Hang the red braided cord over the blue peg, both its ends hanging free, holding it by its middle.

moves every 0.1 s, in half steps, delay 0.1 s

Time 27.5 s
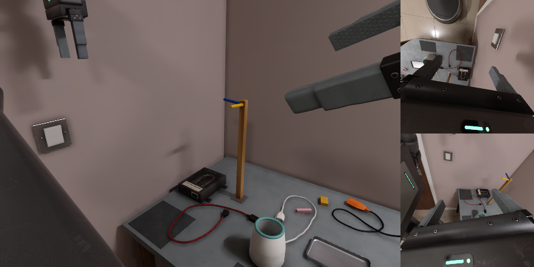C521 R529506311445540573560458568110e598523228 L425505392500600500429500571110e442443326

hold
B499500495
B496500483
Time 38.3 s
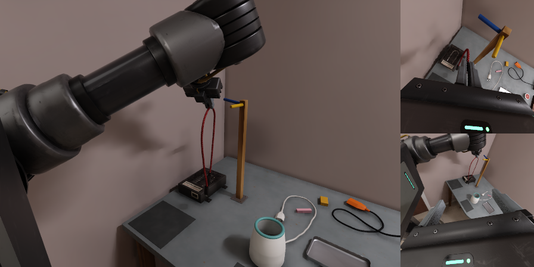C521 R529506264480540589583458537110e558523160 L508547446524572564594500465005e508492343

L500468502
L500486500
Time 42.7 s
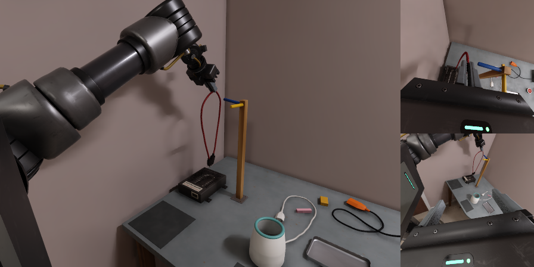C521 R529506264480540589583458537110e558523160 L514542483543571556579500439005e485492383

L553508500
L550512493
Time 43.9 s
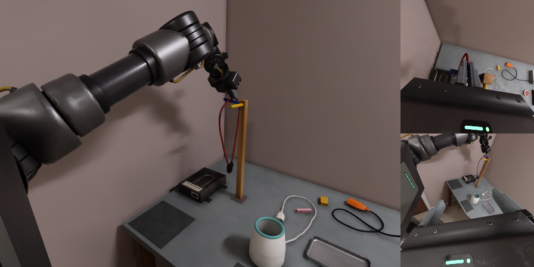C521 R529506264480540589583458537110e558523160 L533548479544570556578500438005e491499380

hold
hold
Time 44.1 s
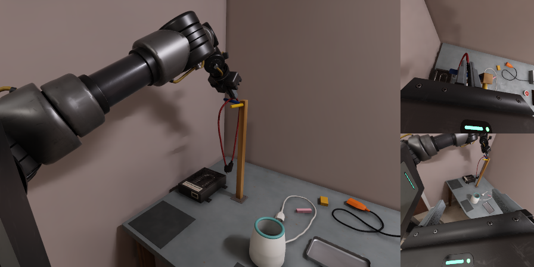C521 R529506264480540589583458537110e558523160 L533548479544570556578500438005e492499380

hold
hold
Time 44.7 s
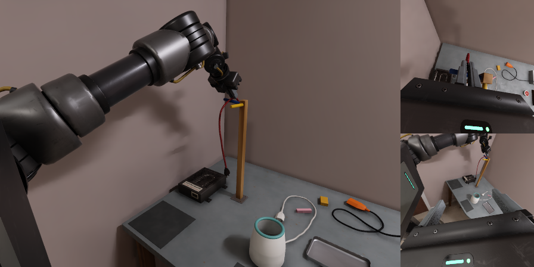C521 R529506264480540589583458537110e558523160 L533548479544570556578501438005e492499379

L500500500
hold
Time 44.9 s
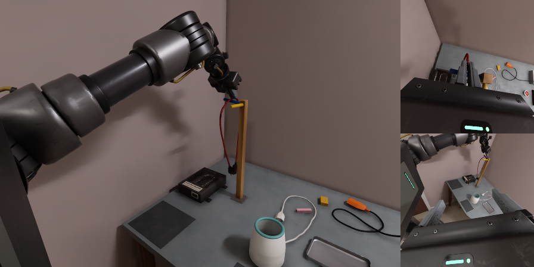C521 R529506264480540589583458537110e558523160 L533548479544570556578501438005e492499379

hold
hold
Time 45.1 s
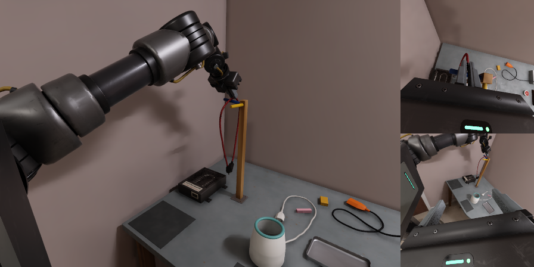C521 R529506264480540589583458537110e558523160 L533548479544570556578500438005e492499379

L500500500500500500527
hold
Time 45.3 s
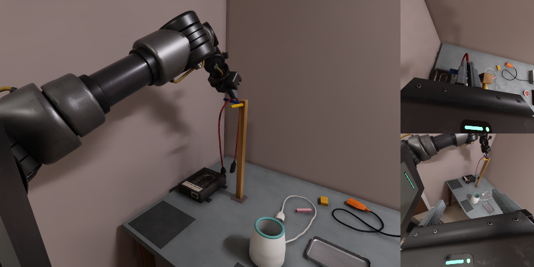C521 R529506264480540589583458537110e558523160 L533548479544570556578500438005e492499380

hold
hold
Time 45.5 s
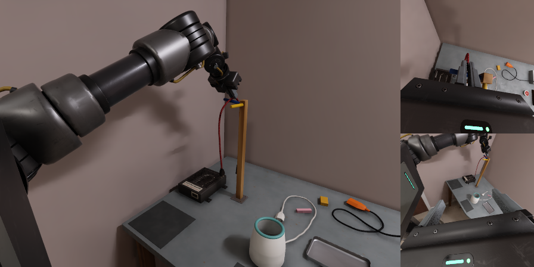C521 R529506264480540589583458537110e558523160 L533548479544570556578501438010e492499380

hold
hold
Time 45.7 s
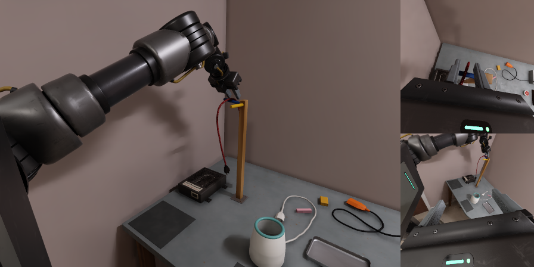C521 R529506264480540589583458537110e558523160 L533548479544570556578501438032e492499380

hold
hold
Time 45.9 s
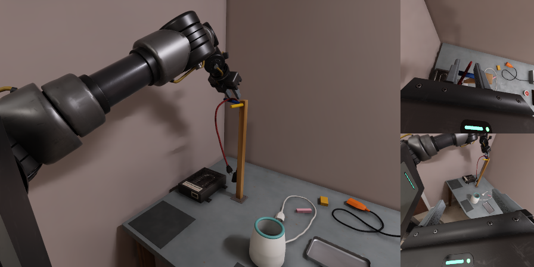C521 R529506264480540589583458537110e558523160 L533548479544570556578500438032e492499380

hold
L500494500
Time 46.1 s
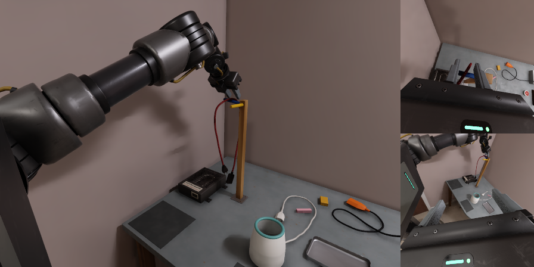C521 R529506264480540589583458537110e558523160 L533548479544570556578500438032e492499380

L500486498
L497470496
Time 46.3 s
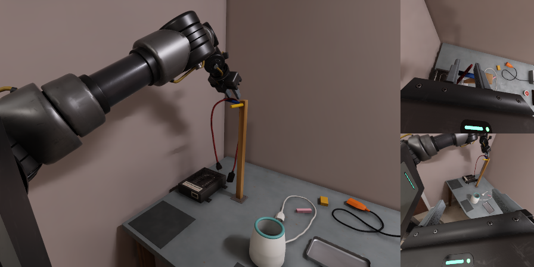C521 R529506264480540589583458537110e558523160 L533548479544570556578501438032e492499380

L494456491500500498500
L486440480502500498500
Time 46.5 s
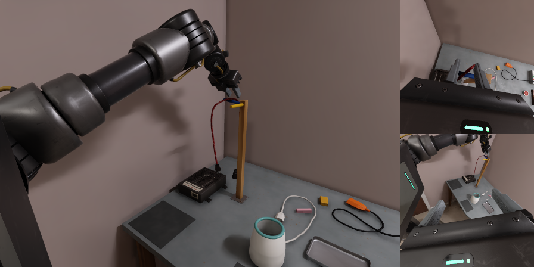C521 R529506264480540589583458537110e558523160 L533546479544570556578501438032e491497379

L473436466504500497500
L463432452504502497500
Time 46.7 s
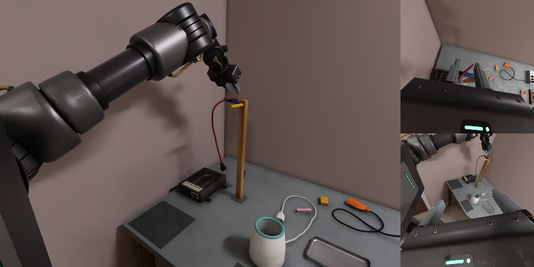C521 R529506264480540589583458537110e558523160 L532541477545570556578500438032e491494378

L457436445504500497500
L457442447504500497500
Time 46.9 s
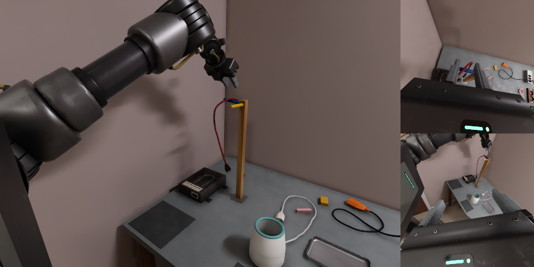C521 R529506264480540589583458537110e558523160 L529534473546568557578500437032e492489373

L465454456
L474468468
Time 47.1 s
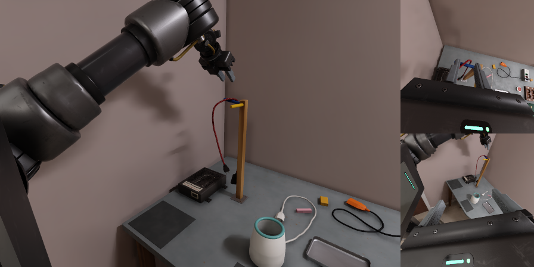C521 R529506264480540589583458537110e558523160 L525528468546567558578500438032e493485367

L484480481
L490490490500500500500
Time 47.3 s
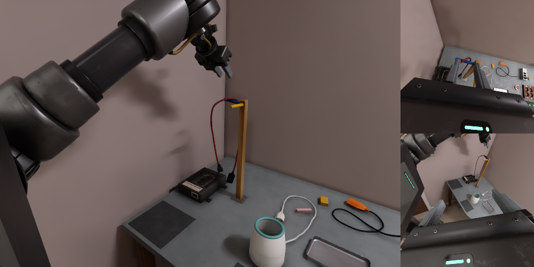C521 R529506264480540589583458537110e558523160 L522525464547566558578500437032e493482364

L495496497
hold
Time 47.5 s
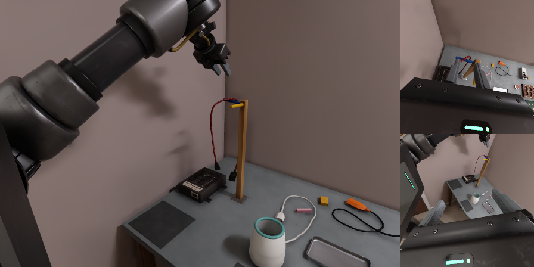C521 R529506264480540589583458537110e558523160 L521523463547566558578500437032e493481362

hold
hold
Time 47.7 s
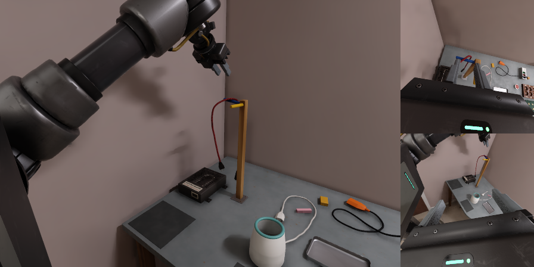C521 R529506264480540589583458537110e558523160 L521523463547566558578500437032e493481362

hold
hold
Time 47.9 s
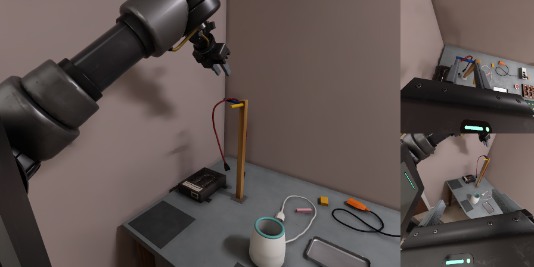C521 R529506264480540589583458537110e558523160 L521523463547566558578500437032e493481362

hold
hold
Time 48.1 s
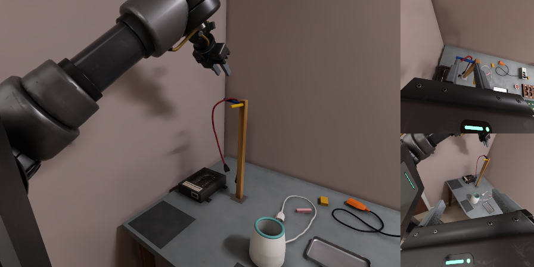C521 R529506264480540589583458537110e558523160 L521523463547566558578500437032e493481362

hold
hold
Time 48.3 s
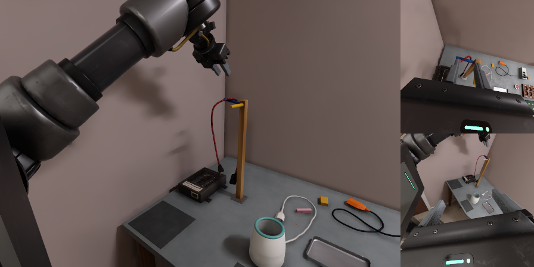C521 R529506264480540589583458537110e558523160 L521523463547566558578500437032e493481362

hold
hold
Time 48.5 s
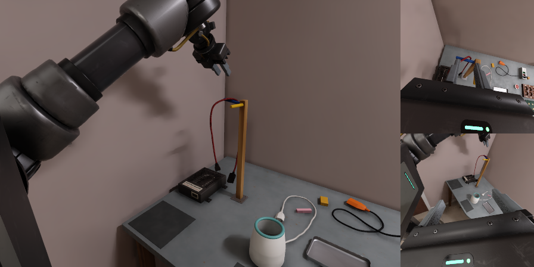C521 R529506264480540589583458537110e558523160 L521523463547566558578500437032e493481362

hold
hold
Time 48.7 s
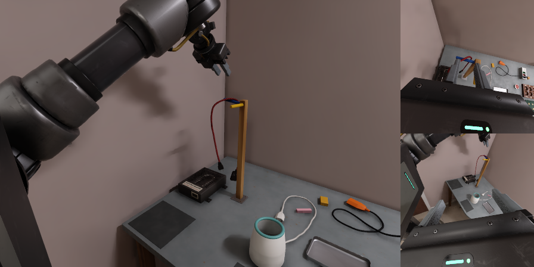C521 R529506264480540589583458537110e558523160 L521523463547566558578500437032e493481362

hold
hold
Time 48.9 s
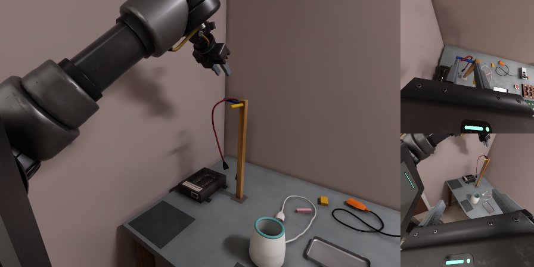C521 R529506264480540589583458537110e558523160 L521523463547566558578500437032e493481362

hold
hold
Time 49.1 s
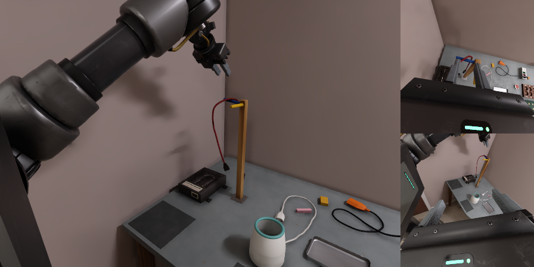C521 R529506264480540589583458537110e558523160 L521523463547566558578500437032e493481362

hold
hold
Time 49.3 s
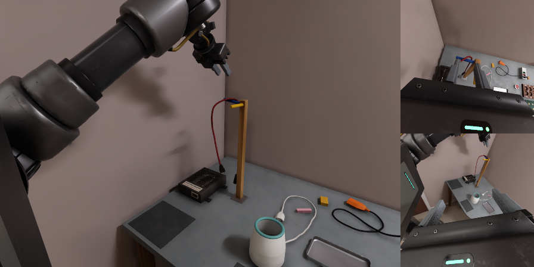C521 R529506264480540589583458537110e558523160 L521523463547566558578500437032e493481362

hold
hold
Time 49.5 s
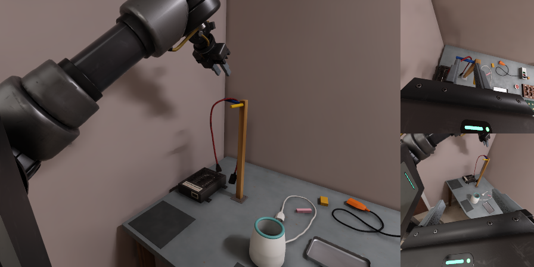C521 R529506264480540589583458537110e558523160 L521523463547566558578500437032e493481362

hold
hold
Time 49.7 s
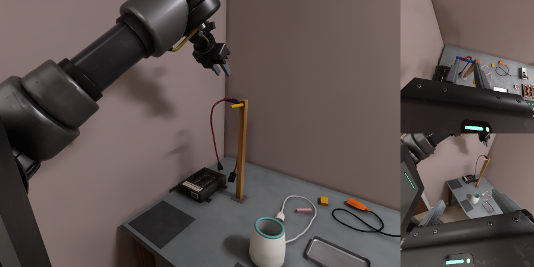C521 R529506264480540589583458537110e558523160 L521523463547566558578500437032e493481362

hold
hold
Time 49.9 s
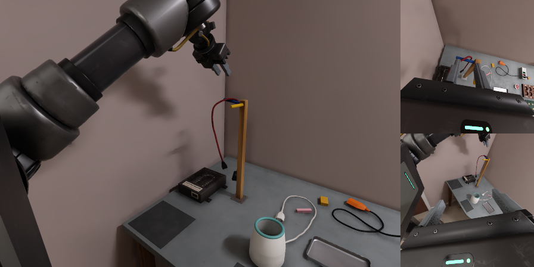C521 R529506264480540589583458537110e558523160 L521523463547566558578500437032e493481362

hold
hold
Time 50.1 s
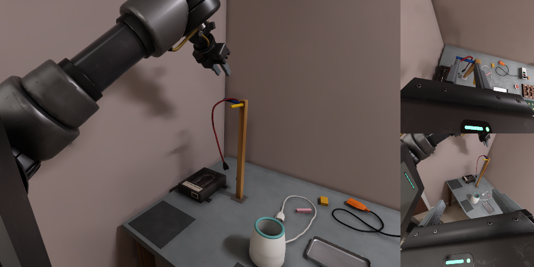C521 R529506264480540589583458537110e558523160 L521523463547566558578500437032e493481362

hold
hold
